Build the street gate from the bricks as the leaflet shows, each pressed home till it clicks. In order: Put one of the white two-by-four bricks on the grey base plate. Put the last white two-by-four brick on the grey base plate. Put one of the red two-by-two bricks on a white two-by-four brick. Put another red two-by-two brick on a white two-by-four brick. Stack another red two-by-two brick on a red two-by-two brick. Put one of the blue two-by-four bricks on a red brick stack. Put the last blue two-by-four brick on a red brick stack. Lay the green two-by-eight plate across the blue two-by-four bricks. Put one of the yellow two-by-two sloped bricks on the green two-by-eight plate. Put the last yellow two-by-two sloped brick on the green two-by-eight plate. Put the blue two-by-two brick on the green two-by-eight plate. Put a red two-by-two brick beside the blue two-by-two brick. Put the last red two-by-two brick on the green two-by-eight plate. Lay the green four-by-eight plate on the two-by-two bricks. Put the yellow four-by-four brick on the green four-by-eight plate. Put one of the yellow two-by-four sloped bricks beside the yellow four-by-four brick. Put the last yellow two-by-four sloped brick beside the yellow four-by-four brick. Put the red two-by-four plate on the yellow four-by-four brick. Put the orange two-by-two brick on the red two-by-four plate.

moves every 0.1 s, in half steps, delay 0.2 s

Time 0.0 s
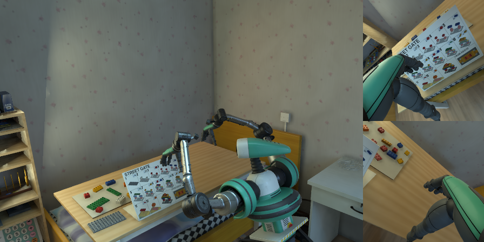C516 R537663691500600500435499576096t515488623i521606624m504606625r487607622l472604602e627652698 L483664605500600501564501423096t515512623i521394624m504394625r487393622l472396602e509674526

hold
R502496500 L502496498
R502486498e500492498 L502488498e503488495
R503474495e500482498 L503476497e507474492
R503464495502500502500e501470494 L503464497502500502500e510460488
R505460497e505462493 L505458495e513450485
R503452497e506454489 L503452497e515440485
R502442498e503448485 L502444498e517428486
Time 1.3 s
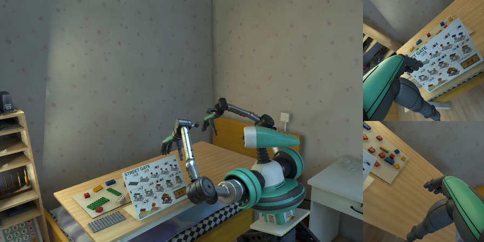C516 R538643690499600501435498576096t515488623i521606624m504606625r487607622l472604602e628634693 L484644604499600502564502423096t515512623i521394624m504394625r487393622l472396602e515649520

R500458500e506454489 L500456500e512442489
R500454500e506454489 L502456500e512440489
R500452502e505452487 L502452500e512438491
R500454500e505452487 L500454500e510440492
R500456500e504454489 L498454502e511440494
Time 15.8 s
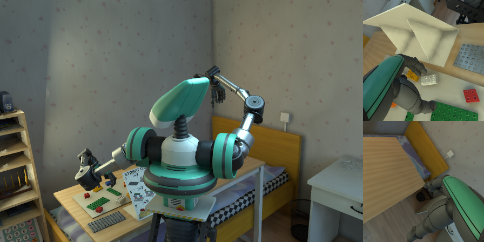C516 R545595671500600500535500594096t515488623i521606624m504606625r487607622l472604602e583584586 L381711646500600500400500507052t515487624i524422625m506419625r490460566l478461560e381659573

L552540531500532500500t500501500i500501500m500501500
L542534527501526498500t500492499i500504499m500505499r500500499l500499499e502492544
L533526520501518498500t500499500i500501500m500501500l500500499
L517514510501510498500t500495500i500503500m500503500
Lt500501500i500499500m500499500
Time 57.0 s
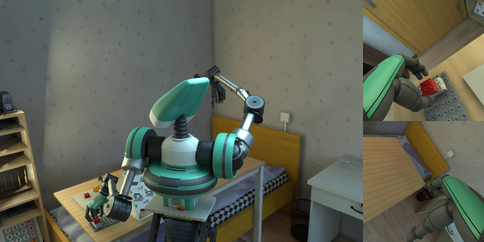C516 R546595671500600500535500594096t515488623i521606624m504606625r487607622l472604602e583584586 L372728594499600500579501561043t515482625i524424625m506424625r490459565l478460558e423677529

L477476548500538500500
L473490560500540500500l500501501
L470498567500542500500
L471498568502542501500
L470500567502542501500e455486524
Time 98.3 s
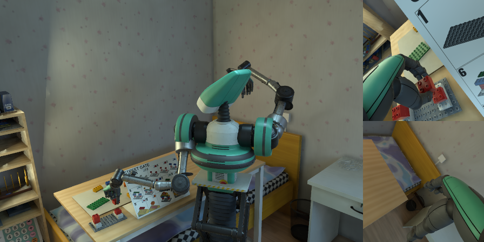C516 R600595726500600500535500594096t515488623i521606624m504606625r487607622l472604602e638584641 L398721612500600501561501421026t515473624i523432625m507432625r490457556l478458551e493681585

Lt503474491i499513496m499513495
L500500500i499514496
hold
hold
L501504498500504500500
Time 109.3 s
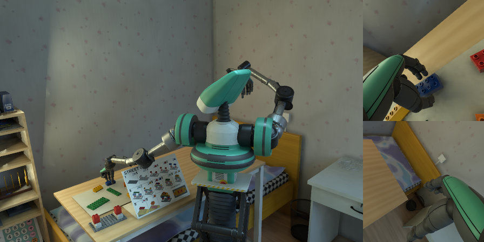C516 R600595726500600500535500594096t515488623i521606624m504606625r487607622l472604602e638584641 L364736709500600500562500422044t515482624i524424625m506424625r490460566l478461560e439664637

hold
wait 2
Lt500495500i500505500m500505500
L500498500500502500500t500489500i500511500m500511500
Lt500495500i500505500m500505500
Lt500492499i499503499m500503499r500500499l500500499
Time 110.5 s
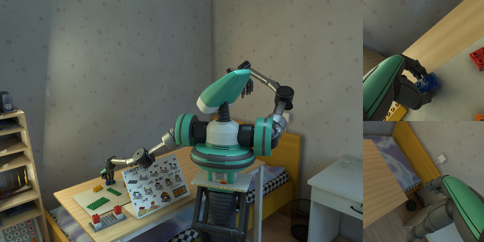C516 R600595726500600500535500594096t515488623i521606624m504606625r487607622l472604602e638584641 L364736709500600500561500421026t515472623i523431625m506431625r490460564l479461557e439664637

Lt502473490m499514495r500500497l500499498
Lr500500497l500500498
L501498498
L501490498i499515495r500499497l500499498
L498480499
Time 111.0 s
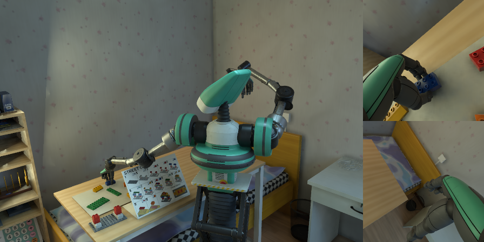C516 R600595726500600500535500594096t515488623i521606624m504606625r487607622l472604602e638584641 L364736709500600500561500421026t515473624i523432625m506432625r490460559l479460553e439664637

L498468499
L498462496r499499499l500499499
L500454480e487486458
L498450459
L500452427i498514496r500498499
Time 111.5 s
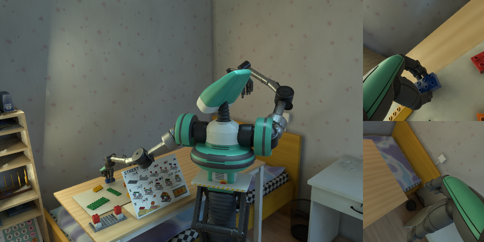C516 R600595726500600500535500594096t515488623i521606624m504606625r487607622l472604602e638584641 L364730709500600500561500421026t515473624i524432625m506432625r490458557l478459552e437662632

L499456402
L498458386
L498460383500500500500
L498464386e528502416
L495468386e534510428
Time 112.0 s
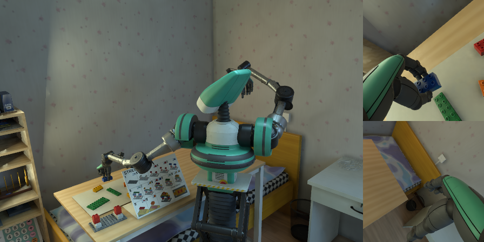C516 R600595726500600500535500594096t515488623i521606624m504606625r487607622l472604602e638584641 L365718688500600500561500421026t515473624i524432625m506432625r490457556l478458551e440661608

L498472386e540518440
L500476383e545522446
L508482383
L516488385e550514447
L528496386498502499500e559520452
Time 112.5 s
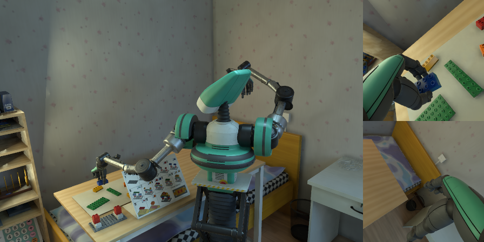C516 R600595726500600500535500594096t515488623i521606624m504606625r487607622l472604602e638584641 L366710657499600500561501421026t515473624i524432625m506432625r490457556l478458551e451664593

L538500389
L551508396
L563514402
L575520414e592522461
L580522420e600542487
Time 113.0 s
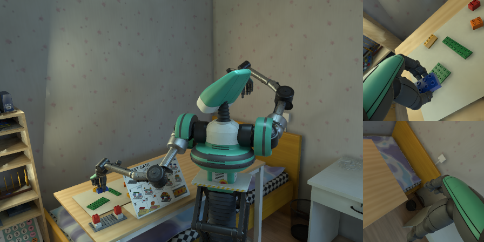C516 R600595726500600500535500594096t515488623i521606624m504606625r487607622l472604602e638584641 L376710632499600500561500421026t515473624i524432625m506432625r490457556l478458551e469668580

L578524429t504473490e599554512
L571524436e588552526
L555526454e564544531
L536526469501502498500e541532528
L516518485e517518518
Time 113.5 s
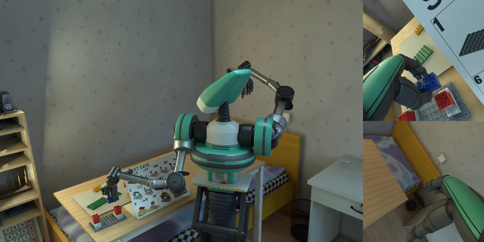C516 R600595726500600500535500594096t515488623i521606624m504606625r487607622l472604602e638584641 L395716614499600500561500421026t516473624i524432625m506432625r490457556l478458551e491679582

hold
L500500500498500499500
hold
hold
L502504501501500498500e498504509
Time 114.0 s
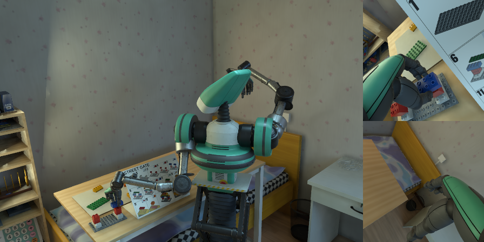C516 R600595726500600500535500594096t515488623i521606624m504606625r487607622l472604602e638584641 L398719612500600500560500420026t516473624i524432625m506432625r490457556l478458551e494681585

L503508500e499510514
L502510501500502497500e497512518
L499508502e495512516
L496506502500500500500e494512518
L497506500e497512518
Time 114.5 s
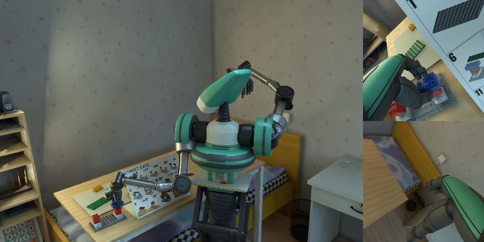C516 R600595726500600500535500594096t515488623i521606624m504606625r487607622l472604602e638584641 L399720612501600500559499420026t516473624i524432625m506432625r490457556l478458551e493683588

L498508499t502473490m499513495e498512519
L500508500e500510517
L500508500e499506512
hold
hold
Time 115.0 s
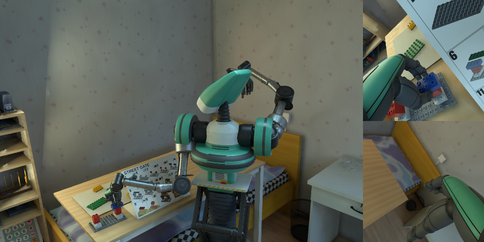C516 R600595726500600500535500594096t515488623i521606624m504606625r487607622l472604602e638584641 L398722612501600500560500420026t515473624i524432625m505432624r490457556l478458551e493685592

hold
L501508498
L501512498e502508514
L501516498e500512523
L501520498e500512523
L501518498e500508513
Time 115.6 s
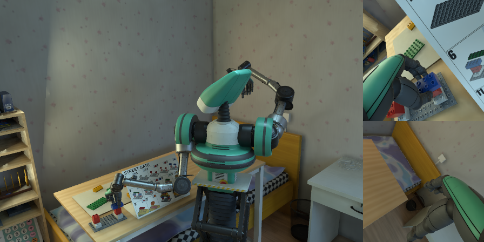C516 R600595726500600500535500594096t515488623i521606624m504606625r487607622l472604602e638584641 L398722612500600501560500420026t515473624i524432625m505432624r490457556l478458551e492687594

hold
hold
hold
hold
L500508500t501486496i499508498m500506498
L500500500t500499500i500500501m500501500e497504510
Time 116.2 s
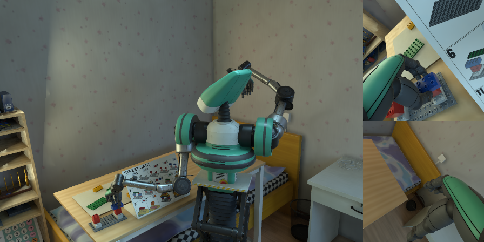C516 R600595726500600500535500594096t515488623i521606624m504606625r487607622l472604602e638584641 L398722612500600501560500420026t515473624i524432625m505432624r490457556l478458551e492688595

L500500500t500501500i500499500m500499500e497504510
Lt500501500i500499500m500499500e500502507
L501500498t500501500i500498500m500498500
Lt500502500i500497500m500497500
Lt500507500i500494500m500493500r500502503l500502502
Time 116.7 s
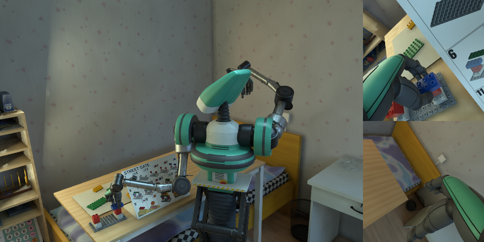C516 R600595726500600500535500594096t515488623i521606624m504606625r487607622l472604602e638584641 L398722612501600500560500420031t515476624i524429626m505429625r490457556l478458551e492688597

Lr500501503l501503503
Li500497500m501497501r500502506l501502505
L500492500e495504506
L500478500e492508517
L500464500r500500502l500500502e486510525
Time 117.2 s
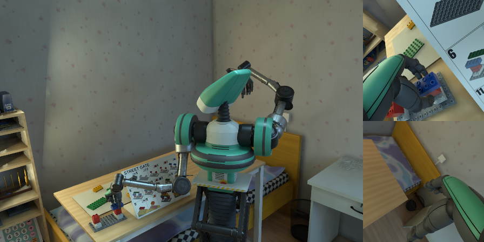C516 R600595726500600500535500594096t515488623i521606624m504606625r487607622l472604602e638584641 L398722612501600500560500420043t515482624i524424626m506424625r490459562l479461556e492688597

L500454500r500500502e482508527
L500462500r500500502l500500502e483506522
L500478500r500500502
L500494500l500500502
Lr500501501
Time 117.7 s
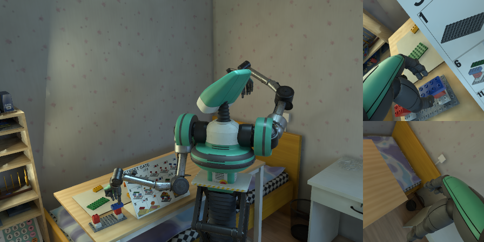C516 R600595726500600500535500594096t515488623i521606624m504606625r487607622l472604602e638584641 L398714612501600500560500420044t515482624i524424626m506424626r490459565l478461558e489690602

Lr500501501
R500498500 L500498500
R500488500e500490500 L500490500e504478471
R498470499e498474499 L500474500e510448440
R500452497e497458498 L501456498e512422424
R501448496e496454499 L500448497e508414429
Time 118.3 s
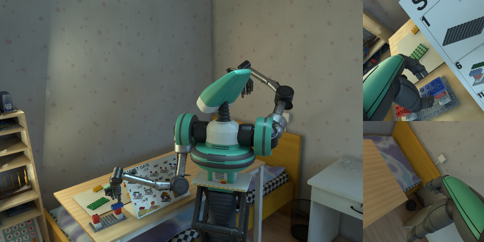C516 R600591726500600500535500594096t515488623i521606624m504606625r487607622l472604602e637582641 L398710612501600500560499420044t515482624i524424626m506424626r490460566l478461560e490686597

R501452498e496454499 L500450500e505414436
R500462503e500458500 L500458500e504418445
R501478506e503472500 L502474501e503430452
Le502456464
hold
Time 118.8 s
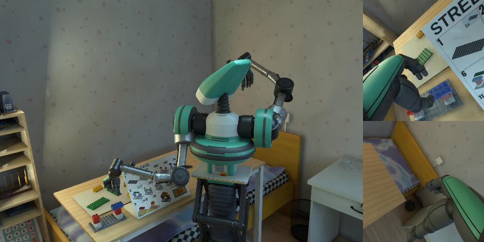C516 R600581726500600500535500594096t515488623i521606624m504606625r487607622l472604602e637571640 L398700612501600500560499420044t515482624i524424626m506424626r490460566l478461560e492665581

hold
hold
hold
L488498519e487512518
L474496541500498500500e472520531
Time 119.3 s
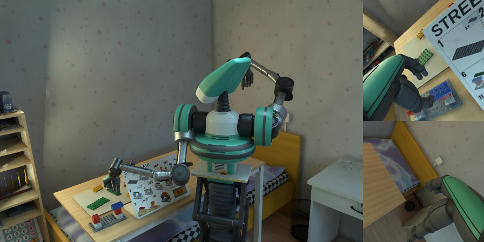C516 R600582726500600500535500594096t515488623i521606624m504606625r487607622l472604602e637571641 L398700612501600500560500420044t515482624i524424626m506424626r490460566l478461560e492664579

L460496567e450514533
L451496586500496500500
L453496602500496500500
L467496610499496502500
L500494613499496502500
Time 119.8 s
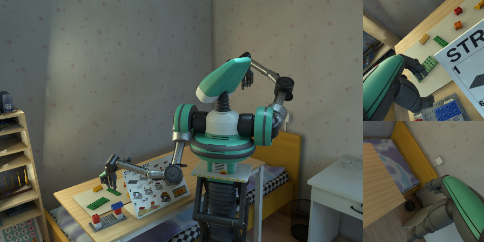C516 R600582726500600500535500594096t515488623i521606624m504606625r487607622l472604602e637571641 L388700628502600501561500421044t515482624i524424626m506424626r490460566l478461560e480667587

L533494610500496503500
L566496599502494501500
L582496587
L593496580500496500500e546518509
L594498578500496500500e530502487
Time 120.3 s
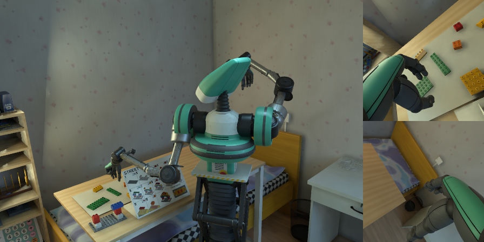C516 R600582726500600500535500594096t515488623i521606624m504606625r487607622l472604602e637571641 L396699655501600501564500423044t515482624i524424626m506424626r490460566l478461560e481672594

L592498577500494500500e508486469
L594498575e489480464
L592498577500496500500e476480475
L590500580500496500500e468486493
L582504587502494501500e458494516
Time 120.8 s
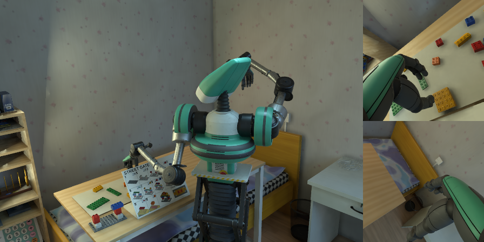C516 R600582726500600500535500594096t515488623i521606624m504606625r487607622l472604602e637571641 L419699675500600500567500426044t515482624i524424626m506424626r490460566l478461560e483670589

L575510594e444498535
L563516602501496498500e423496552
L552520607501496498500e428502576
L542526611501496498500e456516595
L536528612500496500500e484528605
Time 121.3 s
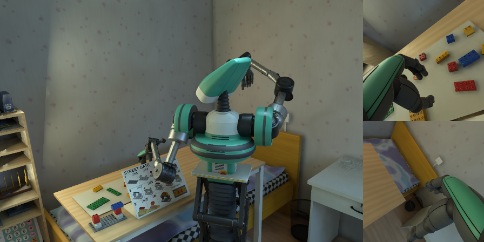C516 R600581726500600500535500594096t515488623i521606624m504606625r487607622l472604602e637571641 L437704702500600500570500428044t515482624i524424626m506424626r490460566l478461560e467669599

L532526607500496500500e496524605
L530524597
L522520577503498500500
L515514556502498501500
L508508529
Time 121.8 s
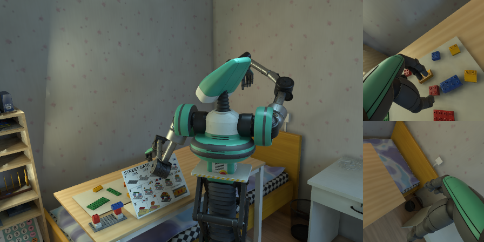C516 R600582727500600500535500594096t515488623i521606624m504606625r487607622l472604602e637571641 L443710726500600500572500430044t515482624i524424626m506424626r490460566l478461560e465674623

hold
L500500500
hold
hold
Le480490497
Le446470495
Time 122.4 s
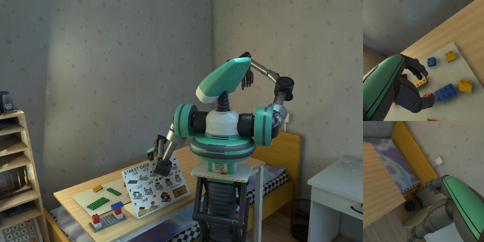C516 R600582726500600500535500594096t515488623i521606624m504606625r487607622l472604602e637571641 L443711729500600500572500431044t515482624i524424626m506424626r490460566l478461560e465674627

Le421450498
Le416438502
Le418432509
L500500500e425426514
L501500498e430422520
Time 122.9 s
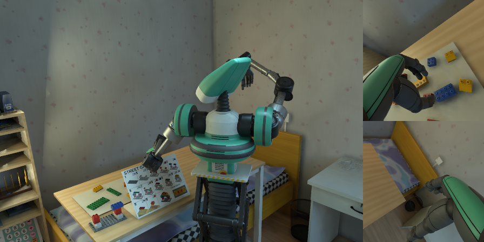C516 R600582726500600500535500594096t515488623i521606624m504606625r487607622l472604602e637571641 L443711729500600500572500431044t515482624i524424626m506424626r490460566l478461560e449662627

Le438418523
L498500499e446416529
Le454414535
L498500499e461412538
L498500499e472418541
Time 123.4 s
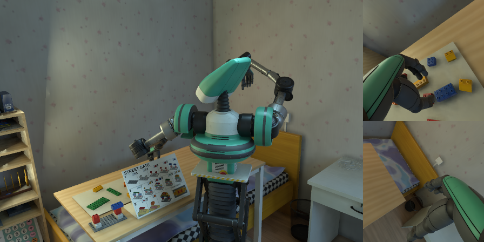C516 R600581726500600500535500594096t515488623i521606624m504606625r487607622l472604602e637571641 L443711729500600500572500431044t515482624i524424626m506424626r490460566l478461560e434642633

Le481430536
hold
hold
hold
L503524500e504508508
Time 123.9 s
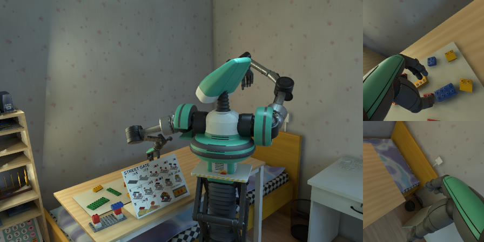C516 R600582726500600500535500594096t515488623i521606624m504606625r487607622l472604602e637571641 L443711729500600500572500430044t515482624i524424626m506424626r490460566l478461560e429629639

L506550499e511522516
R500500500 L509576502500502500500e516532522
L509586504
L508584503502502501500
L506572502502502501500
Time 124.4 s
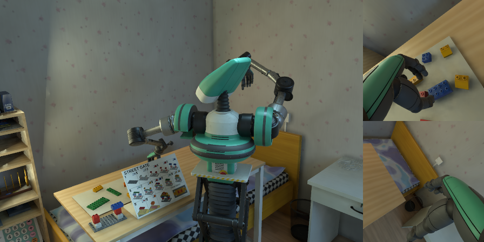C516 R600582726500600500535500594096t515488623i521606624m504606625r487607622l472604602e637571640 L444724729500600500571500430044t515482624i524424626m506424626r490460566l478461560e432634643

L506554499
L503540500
L503522500
hold
hold
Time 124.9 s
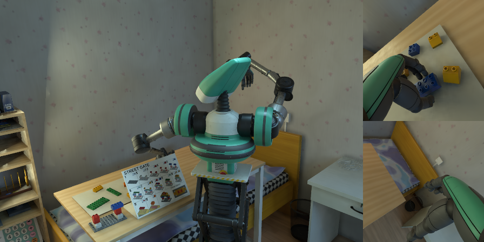C516 R600582726500600500535500594096t515488623i521606624m504606625r487607622l472604602e637571640 L445737729500600500571500429044t515482624i524424626m506424626r490460566l478461560e437645643

hold
Lt500498501i500503500m500503500
Lt500492501i500509500m500509500
Lt500494501i500506500m500506500
Lt500491498i500505499m500505498r500500499l501500499
Lt500498500i500503500m500503500r500499500l501500500
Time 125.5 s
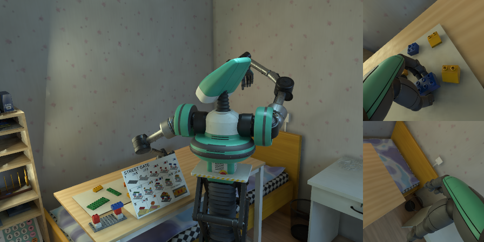C516 R600582726500600500535500594096t515488623i521606624m504606625r487607622l472604602e637571640 L445737729500600500571500429031t515477625i524431626m506431626r490460566l478461560e437645643

Lt500494498i500504499m500503499
Lt501483496i499509498m500509498r500500498l500499498
Lt503471490i498514496m499513495r500500497l500500497
Lt503469489i498515495m499515494
Li498516495r500500497l501500498
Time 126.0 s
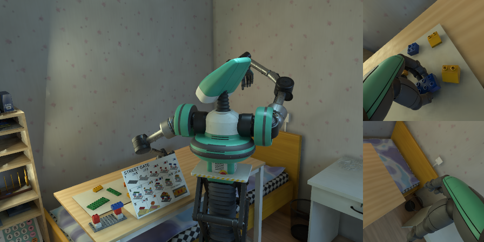C516 R600582726500600500535500594096t515488623i521606624m504606625r487607622l472604602e637571641 L445737729500600500571500429026t515474624i524433625m506433625r490460563l479461557e437645643

Lr500500497l501499498
Ll501499498
Lt503471490i498515496r500500497l500500498
Lt503473491i498514496m500514495l500500498
L500494500t503474491i498513496m500513495r500499497l500500498
L498484499t502476492m499512495l500499498
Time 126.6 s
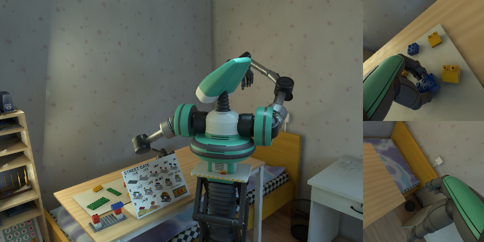C516 R600582726500600500535500594096t515488623i521606624m504606625r487607622l472604602e637571640 L445737729500600500571500429026t515474624i523433625m506433625r490460559l479460554e437645643

L498472499t502477493i499512497m499511496
L500464500r499499498l500499499
L492458491t502478493l500499499e478452503
L478452476i499511497r500499499e469432494
L462452454498502499500t502479494m500510496r500499499e468446456
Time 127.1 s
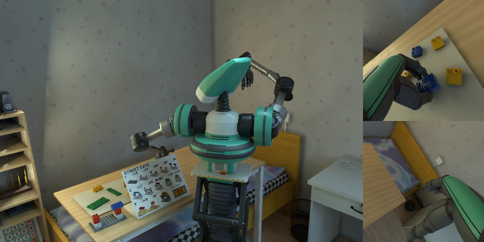C516 R600582726500600500535500594096t515488623i521606624m504606625r487607622l472604602e637571640 L444729728499600500571501429026t515474624i524433626m506433625r490458556l478459551e434639643

L445458434498504499500t502478494m499511496e478488396
L426462415t502477493i498512496e495522354
L417462410500502500500e513530342
L417464410e528526353
L418466413500502500500e538522369
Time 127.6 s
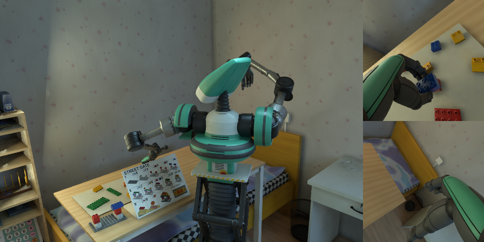C516 R600581726500600500535500594096t515488623i521606624m504606625r487607622l472604602e637571641 L430719710501600500569500427026t515474624i523433625m506433625r490457556l478458551e431635618

L416468415499504502500t502475492m500512495e546518382
L416468415i499513496e550514397
L419470414500502500500e552510411
L420474413500502500500e552510424
L422478411500504500500e551512438
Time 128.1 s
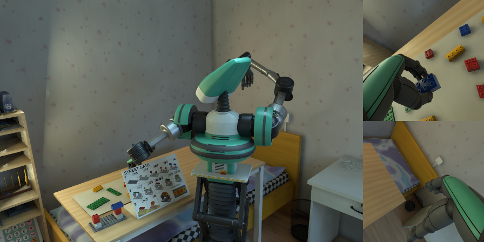C516 R600582726500600500535500594096t515488623i521606624m504606625r487607622l472604602e637571641 L410710688500600500567500426026t515474624i524433625m506433625r490457556l478458551e443639591

L423482410e550512447
L425484406500504500500e550518457
L429490404498504499500e551524466
L433494402498504499500e551532476
L437496400500504500500e548536486
